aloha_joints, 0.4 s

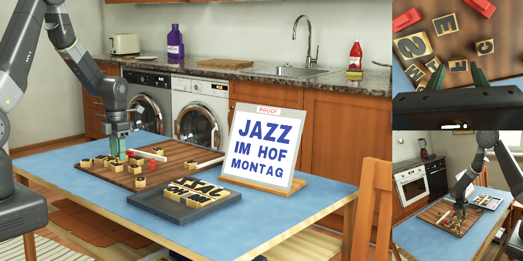R joints -13 43 97 0 39 23, 514 41 58, 1 0 -100, -17 -99 0, 49. Torso joints 462. Base. Camera -381 -1232 530, 68 69 -25, 71 -71 -1
[-0.234, 0.750, 1.697, -0.003, 0.687, 0.406, 0.45, 0.462, 0.000, 0.000, 0.000]

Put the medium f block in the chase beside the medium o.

[-0.231, 0.751, 1.698, -0.002, 0.685, 0.402, 0.45, 0.462, 0.000, 0.000, 0.000]
